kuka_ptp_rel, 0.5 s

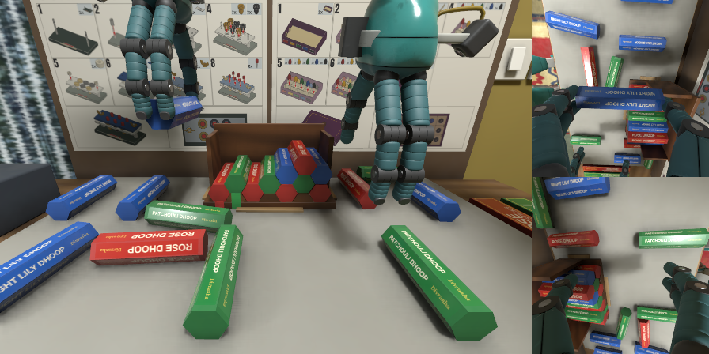R joints 140 58 -116 119 -81 57 82, 458 -114 121, 18 0 -98, -98 0 -18, 120, tips 0 -69 146, 12 68 147, -12 68 146. L joints 136 56 -106 97 -63 74 60, 501 110 180, 0 0 -100, 100 -1 0, 110, tips 0 64 146, 12 -63 147, -12 -63 147. Torso joints 421. Base. Head 0 21. Camera 194 0 193, 94 0 -35, 0 -100 0

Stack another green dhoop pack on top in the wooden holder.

R: PTP_REL {A1 -2.92, A2 6.39, A3 -2.60, A4 10.03, A5 0.23, A6 -0.51, A7 0.43}
R: GRIP(120.1)
L: PTP_REL {A1 -6.68, A2 -12.36, A3 -1.28, A4 -16.05, A5 -0.67, A6 -3.10, A7 -5.15}
L: GRIP(95.0)
